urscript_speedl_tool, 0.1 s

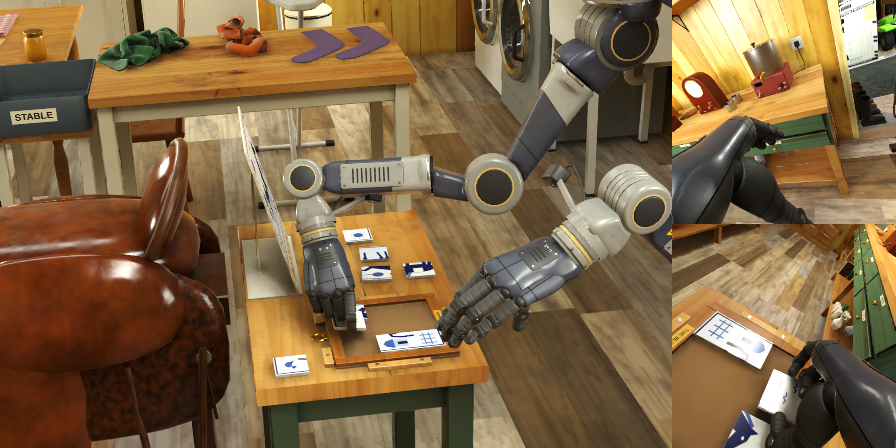R -16 901 1578, 16 98 8, 13 6 -99, 29, tips 15 18 107, 16 78 108, 6 45 62, -10 43 56, -22 42 51. L 151 696 1199, -38 92 13, 83 28 48, 96, tips 15 12 123, 21 -106 124, 4 -106 125, -13 -107 122, -28 -104 102. Base. Camera 931, -2 42 91, 100 4 0

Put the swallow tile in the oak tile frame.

speedl(in_tool([0.019, -0.005, 0.036, 0.00, 0.00, 0.00]), a=5) # right
rq_move(219) # right
set_thumb([0.000, 0.000, 0.000]) # right
set_index([0.000, 0.000, 0.000]) # right
set_middle([0.000, 0.000, 0.000]) # right
set_ring([0.000, 0.000, 0.000]) # right
set_little([0.000, 0.000, 0.000]) # right
speedl(in_tool([0.000, 0.000, 0.000, 0.00, 0.00, 0.00]), a=5) # left
rq_move(0) # left
set_thumb([0.000, 0.000, 0.000]) # left
set_index([0.000, 0.000, 0.000]) # left
set_middle([0.000, 0.000, 0.000]) # left
set_ring([0.000, 0.000, 0.000]) # left
set_little([0.000, 0.000, 0.000]) # left
set_base([0.000, 0.000, 0.00])
